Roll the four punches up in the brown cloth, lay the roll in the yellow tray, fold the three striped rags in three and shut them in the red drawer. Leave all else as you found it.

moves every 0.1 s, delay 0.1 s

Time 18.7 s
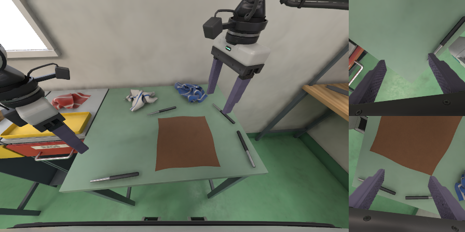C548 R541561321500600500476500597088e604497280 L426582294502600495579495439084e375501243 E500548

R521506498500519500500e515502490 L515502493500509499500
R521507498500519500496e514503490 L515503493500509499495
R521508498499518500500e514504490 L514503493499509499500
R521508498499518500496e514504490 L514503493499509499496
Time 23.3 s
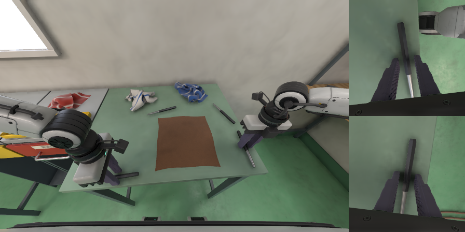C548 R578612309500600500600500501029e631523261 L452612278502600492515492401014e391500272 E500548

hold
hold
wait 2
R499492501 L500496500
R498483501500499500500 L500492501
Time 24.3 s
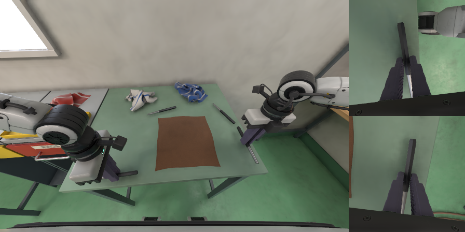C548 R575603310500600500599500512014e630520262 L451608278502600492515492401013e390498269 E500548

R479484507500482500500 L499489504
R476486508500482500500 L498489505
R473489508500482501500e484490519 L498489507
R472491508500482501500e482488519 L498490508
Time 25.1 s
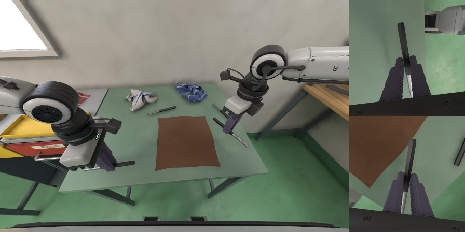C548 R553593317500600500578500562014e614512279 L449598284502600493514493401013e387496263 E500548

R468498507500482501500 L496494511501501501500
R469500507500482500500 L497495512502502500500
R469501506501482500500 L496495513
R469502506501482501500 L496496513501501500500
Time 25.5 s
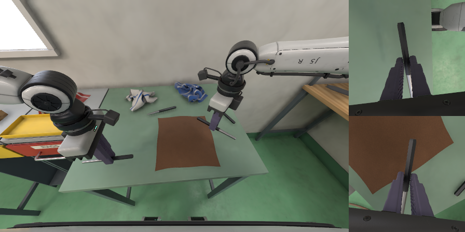C548 R539593320501600499558500582014e603512288 L448596289501600495512494401013e387496263 E500548

R470504506500482501500e476500514 L496496512502502500500
R471505505500482500500 L496497511
R472507504501482500500 L496498511501501500500
R473509504501482501500 L496498512501501500500
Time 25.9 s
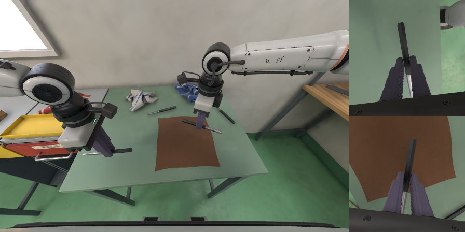C548 R525595322500600500532500595014e592514294 L446595295501600496510496401013e386496263 E500548

R476512504500482501500 L497498511502501501500
R479515502500482500500 L497498511502502501500
R484518501500483500500 L497499510
R489519501501485500500 L497499509501501500500
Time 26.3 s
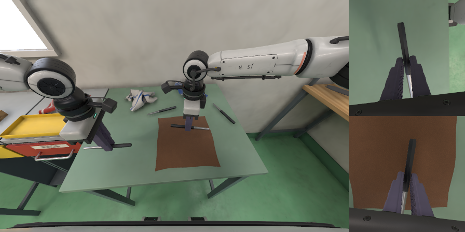C548 R515601324500600500505500600014e583518298 L444594300500600498508498400013e387496264 E500548

R493520500500491500500 L498499509502501500500
R496518500 L498499508502502500500
R499512500
R500506500
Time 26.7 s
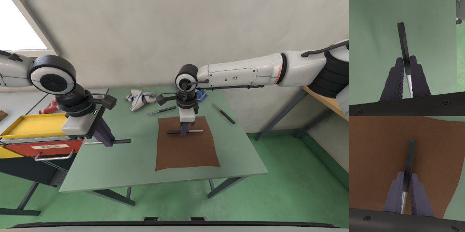C548 R512610324500600499494501600014e580523299 L443594303500600500506500400013e387496264 E500548

R500504500 L500499500
R500504500
hold
R500500500500500500510
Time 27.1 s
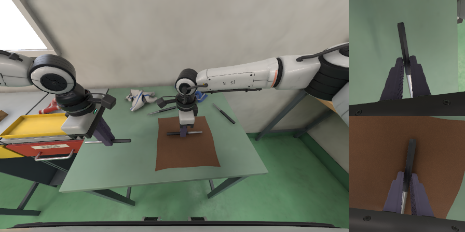C548 R512612324500600500494500600014e580524300 L443594303500600500506500400013e387496264 E500548

R500500500500500500505
L500500500
hold
R500499499
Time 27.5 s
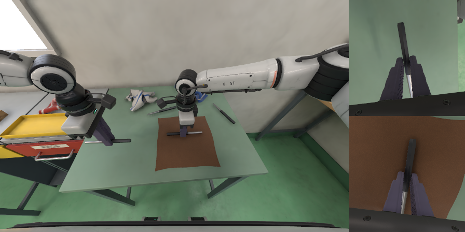C548 R512612324500600500494500600019e580524300 L443594303500600500506500400013e387496264 E500548

hold
hold
hold
R501489500
R501479501
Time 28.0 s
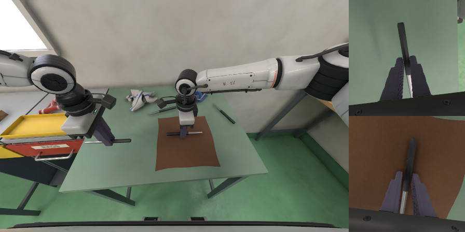C548 R512611324500600499494501600019e581523299 L443594303500600500506500400013e387496264 E500548

R504478502
R508481504500501500503
R513483507500506500500
R518485509500511500504
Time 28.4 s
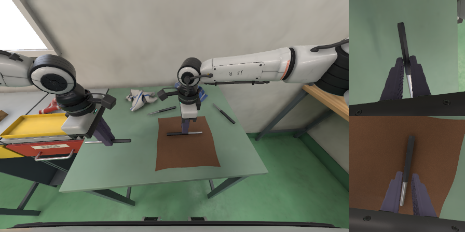C548 R515602325500600500496500600019e584519298 L443594303500600500506500400013e387496264 E500548

R522487511500514500500e515490493
R524489513500515500500
R526490514500515500500
R528492514500515500503
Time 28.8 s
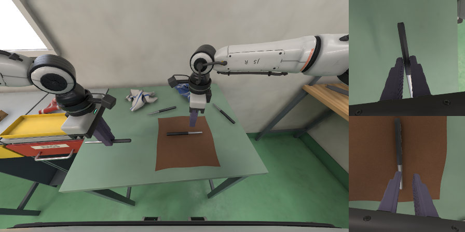C548 R525596330500600500517500599023e591515295 L443594303500600500506500400013e387496264 E500548

R529493515500515500500
R529493516500515500500
R529494516500515499500
R529496516500515499503
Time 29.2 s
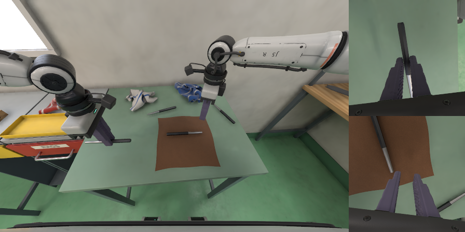C548 R538593337499600500539500592026e598515292 L443594303500600500506500400013e387496264 E500548

R530498516500515500500
R530499516500515500500
R529501516500515500500
R528502516500515499500
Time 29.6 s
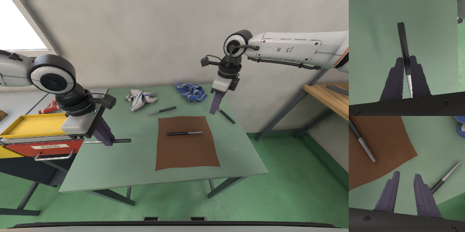C548 R551592345499600500560501580029e602516290 L443594303500600501506501400013e387496264 E500548

R527504516500515499500
R525505515501515500504
R523508514501515500500e502503500
R521511513500515499505e499503501
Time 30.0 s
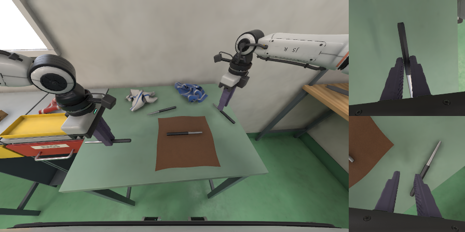C548 R562594351499600500577500564029e604518289 L443594303500600500506500400013e387496264 E500548

R516513511500515499500
R511514509501513500500
R506509506501508500500
hold
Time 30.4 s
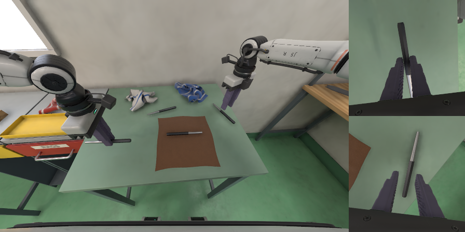C548 R569600356500600500588500547034e603521290 L443594303500600500506500400013e387496264 E500548

hold
hold
hold
hold
L500487502
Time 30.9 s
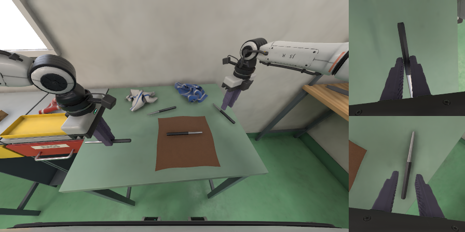C548 R569600356500600500589500546034e603521290 L443594303500600500506500400013e387496264 E500548

L500474505
L500469506
L499470506
L499470505e501495495
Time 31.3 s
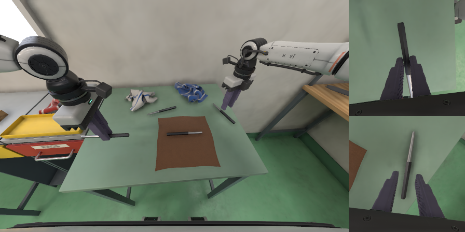C548 R569600356500600500589500546034e603521290 L443583305500600501506501400013e387493260 E500548

L499471505
L500471506
L500472505
L500483503
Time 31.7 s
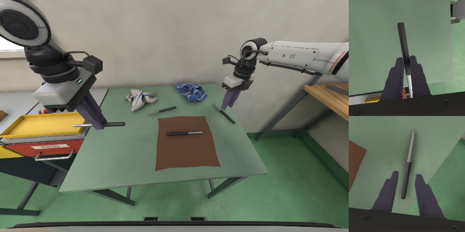C548 R569600356500600500589500546034e603521290 L443570308500600501506501400013e388490258 E500548

L500495501
hold
hold
hold
L497499500500499500500
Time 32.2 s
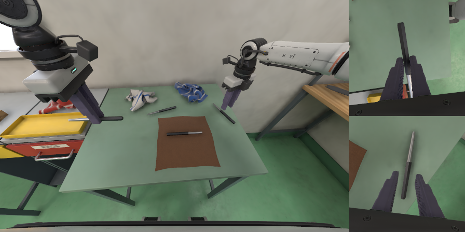C548 R569600356500600500589500546034e603521290 L443568308500600500506500400013e388490258 E500548

L493498501500498500500
L488497501500497500500
L484497500500497500500e495500490
L480496500500496500500e494498486
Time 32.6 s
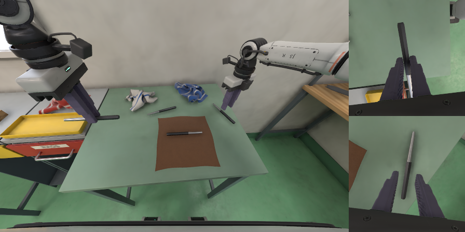C548 R569600356500600500589500546034e603521290 L438567308500600500509500400013e386490255 E500548

L476495500500494500500e493499484
L472495498500493500500e491500482
L469495496500493501500e491501481
L468495495500493501500e491502479
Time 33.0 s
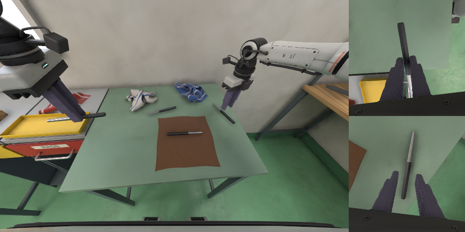C548 R569600356500600500589500546034e603521290 L426565308500600501519500402013e382491247 E500548

L467496493499492500500e491503478
L466497491499492500500e491504477
L465499489500492501500e491505476
L466502487500492501500e491507476
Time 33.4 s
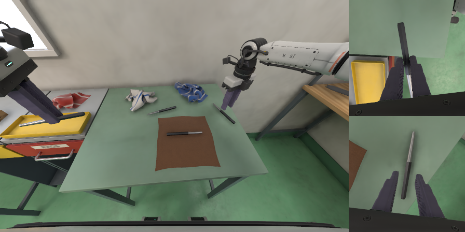C548 R569600356500600500589500546034e603521290 L411564304501600500531500405013e377493236 E500548

L468504485500492501500e492509476
L471508483500493501500e492512477
L474512483499493501500e490516479
L478515483499494501500e489522482
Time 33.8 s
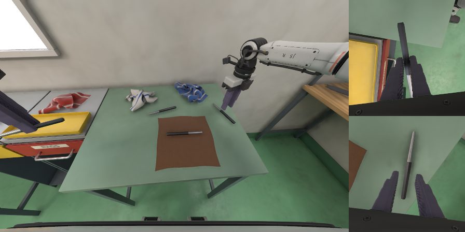C548 R569600356500600500589500546034e603521290 L398567297501600501542500409013e372500226 E500548

L485518484e488530486
L492519488500498501500e487537491
L496518492500499501500e489537497
L500515494499501501500e492531500
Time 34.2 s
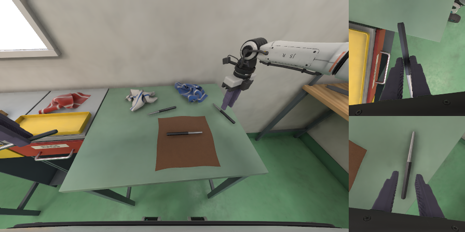C548 R569600356500600500589500546034e603521290 L394576292500600501545501411013e367515221 E500548

L503514495499502500500e495526502
L505514497500502500500e496523501
L506514499500503500500e497519503
L508513500500504500500e498515505
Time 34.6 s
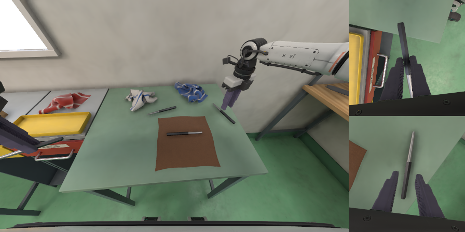C548 R569600356500600500589500546034e603521290 L395582290500600500542500409013e365525222 E500548

L511513501500505500500e498514507
L512512502500506500500e499512510
L513511502500507500500e499510510
L513510503500507500500
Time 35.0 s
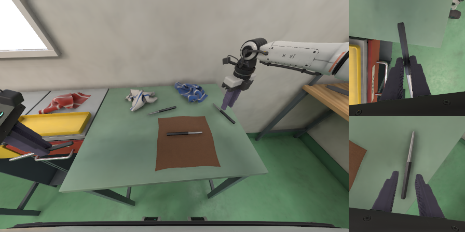C548 R569600356500600500589500546034e603521290 L401588291500600500533500406013e365530225 E500548

L513509504500507500500
L513507504500507500500
L512506504500507500500e501504510
L510505504500507499500e500503509
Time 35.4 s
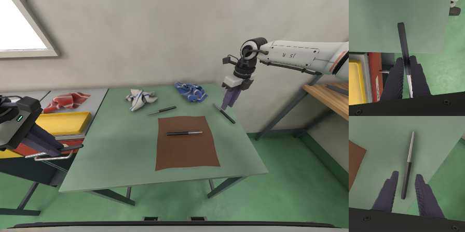C548 R569600356500600500589500546034e603521290 L406591293500600500523500403013e365534230 E500548

L509504504500507499500e500504509
L508502504500507500500
L507501504501506500500e500502508
L505501503500505500500
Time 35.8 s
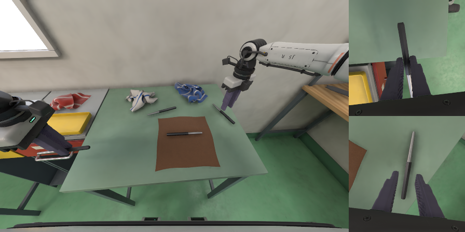C548 R569601356500600500589500546034e603521290 L410593295500600500512500401013e366536234 E500548

L504500502500504500500
L504500502500503500500
L503499502500503500500
hold
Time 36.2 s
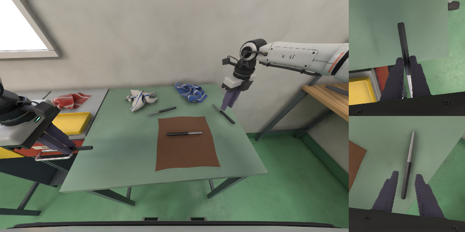C548 R569601356500600500589500546034e603521290 L411593296500600500507500400013e366537236 E500548

hold
L500500500
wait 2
L512500507
L524499514
L530499518
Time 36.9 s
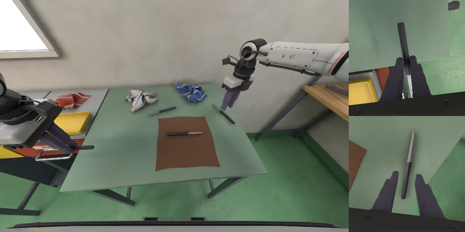C548 R569600356500600500589500546034e603521290 L415594298500600500507500400013e368540243 E500548

L532500518
L535500518
L538500518
L540500518e521500538
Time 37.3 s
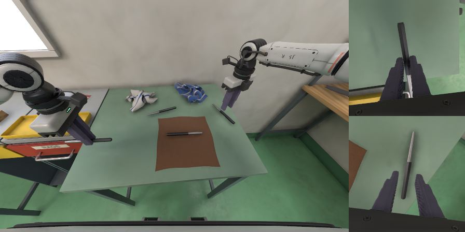C548 R569600356500600500589500546034e603521290 L430593306500600499507499400013e376547261 E500548

L542500517501501499500e522490536
L543500517e525489535
L544500517e529491535
L546500517e533495534
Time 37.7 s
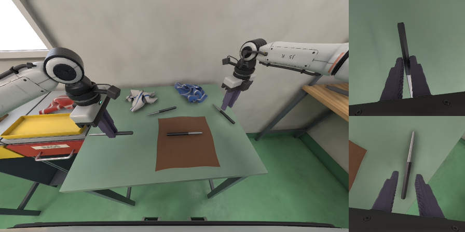C548 R569600356500600500589500546034e603521290 L448594314500600500506500400013e387543278 E500548

L547501516e537499532
L547502515e537492529
L547502514e538490526
L547502514e540496523
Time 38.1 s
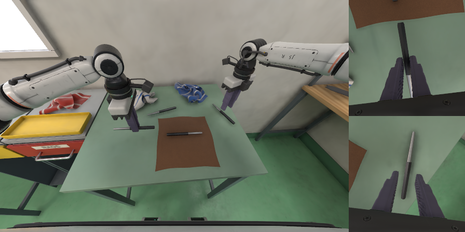C548 R569601356500600500589500546034e603521290 L469595320500600500506500400013e404541291 E500548

R500501500 L546503513e542500520
R500506500 L545505512e540500516
R500512500500500500497 L544506511
R500514499 L542506510
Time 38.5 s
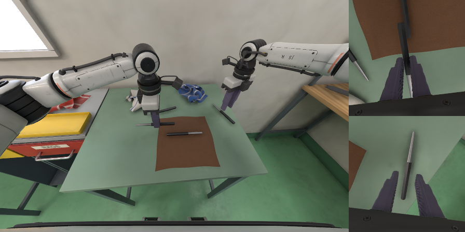C548 R569602356500600500589500546034e603522290 L489597326500600500506500400013e423541299 E500548

R500514499 L540507510
R500514500 L538510508
R500514500 L535512506
R500511500 L530514506
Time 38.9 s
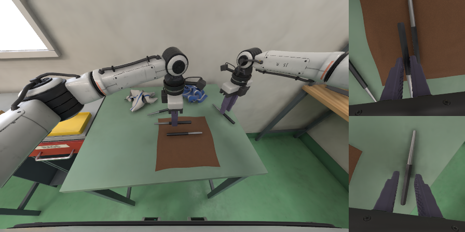C548 R569609356500600500589500546031e602525291 L507600330500600500506500400013e440542301 E500548

R500508501 L524517504
R500506500 L513519502
R500506500 L504519501
R500504500 L500513500
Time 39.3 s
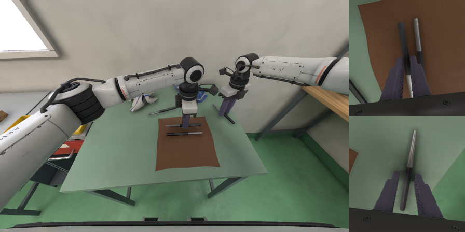C548 R569612356500600500589500546031e602527291 L515608331500600500506500400013e446546300 E500548

L500506500
L500503500
L499503500
hold
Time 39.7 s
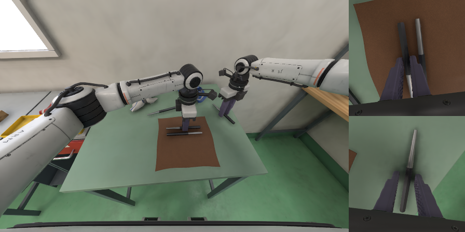C548 R569613356500600500589500546031e602527291 L515612332501600500506500400013e446547300 E500548

hold
hold
R500500500500500500469 L500500500500500501510
L500500500500500501505
L500499500500500500500
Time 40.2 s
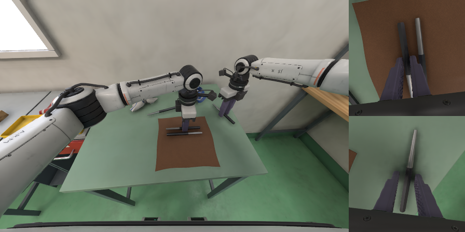C548 R569613356500600500589500546029e602527291 L515612331500600500506500400014e447547300 E500548

hold
hold
hold
hold
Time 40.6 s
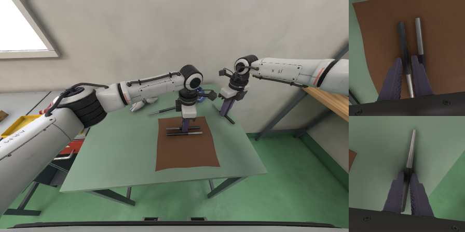C548 R569613356500600500589500546014e602527291 L515612332500600500506500400018e447547300 E500548

hold
R500494499 L500491500
R499487499500501500500 L500482500
R498483499500505500500 L498480501500500500503
R497483497500510500500 L496482504500499500500e498487502
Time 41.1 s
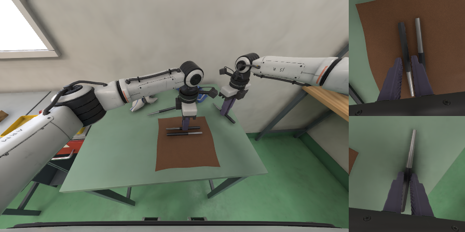C548 R569610356500600500589500545014e603525291 L515607332500600500506500400018e446544301 E500548

R495483496500514500500 L492485508500497500500
R493484494499517500500 L489487511500496500500
R491484492499518500500 L487488514501495500500
R489485491500518500500 L485489516501495500503
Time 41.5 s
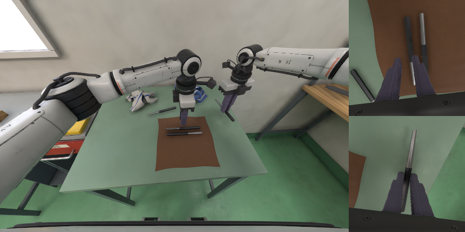C548 R566603354500600500597500523014e603521290 L511600336500600501510501401021e444540301 E500548

R488487490500518500500 L483491517501495501500
R486489489500518500500 L482493518501495501500
R484490489500517500500 L482495519501495500500
R483492488500517500500e497489499 L482496520501495500503
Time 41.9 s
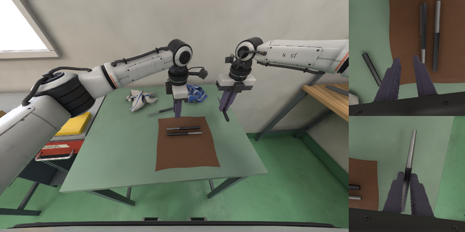C548 R560597349500600500600500496014e603517289 L504597343499600502518502402024e441538301 E500548

R482493487500518500500 L482498520501495500500
R481495487499518500500 L482500519501495500500
R480496488499518501500 L482502519501495500500
R480496488500518501500 L484504518501495501503
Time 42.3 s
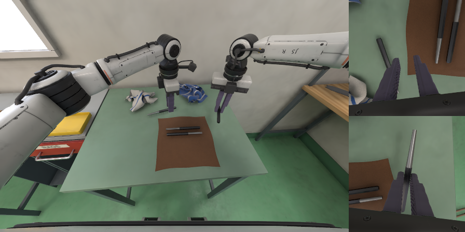C548 R552595343500600500595500469014e601513289 L496596352499600503526503403027e439537301 E500548

R480497488500518500500 L485506516501495501500
R479498488500518500500 L487508514502496500500
R478500489499518500500 L489511513502495500500
R479500489499518500500 L492512510501495501500
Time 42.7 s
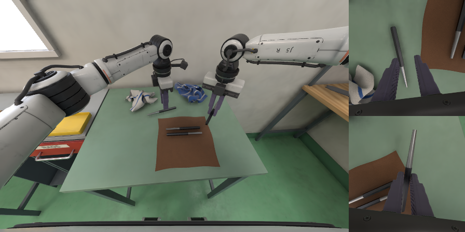C548 R543594338500600500583500444014e598511290 L489599359499600504533505406030e439538301 E500548

R479501490500518500500 L496508505
R479501490500518500500
R479502491500518501500
R479503492500518501500
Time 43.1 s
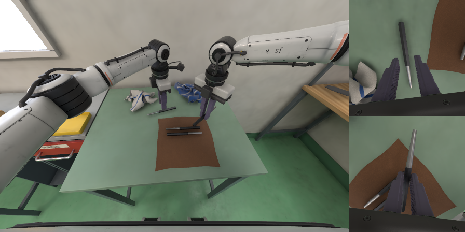C548 R533594334500600500564500423014e593509292 L488602361498600505536505407030e440539301 E500548

R480504492500518500500e484494504
R480504492500517500500
R481504493500517500500
R482505495500518500500
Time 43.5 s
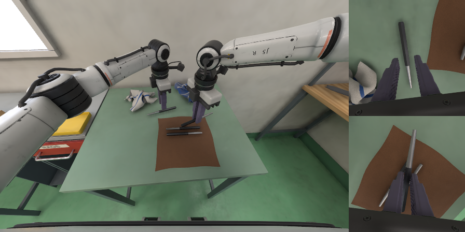C548 R525596330500600500541500409014e586507294 L488602361498600505536505407030e440539301 E500548

R482506496500518500500
R483507496500518500500
R485507496500515500500
R486508497500512501500
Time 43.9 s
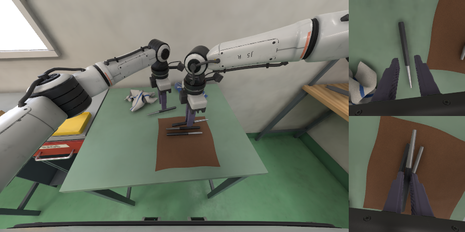C548 R517599328500600500514500401014e579507296 L488602361498600505536505407030e440539301 E500548

R488510498500507501500
R491510499
R495506500
hold
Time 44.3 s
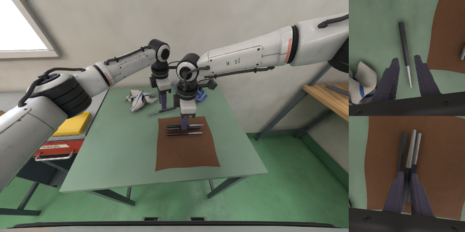C548 R512603328500600500506500400014e576509297 L488602361498600505536505407030e440539301 E500548

hold
hold
R500503500 L500508501
R500507500 L501516502499500499497
R500509500 L501520503
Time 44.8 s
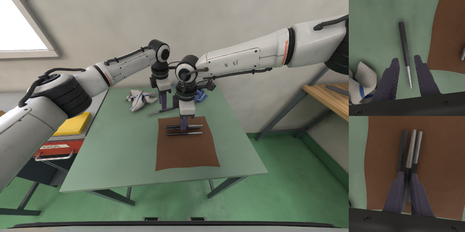C548 R512604328499600500506500400014e575510298 L488604361498600504536505407030e440541301 E500548

R500508501 L501518503499501499500
R501506500 L500513501
R500504500 L500508500
R500502500 L500506500
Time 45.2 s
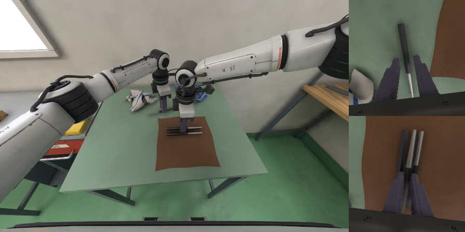C548 R512608328500600500506500400014e575511298 L488611362499600503535503406027e442544301 E500548

R500502500 L500505500
L500503500
hold
hold
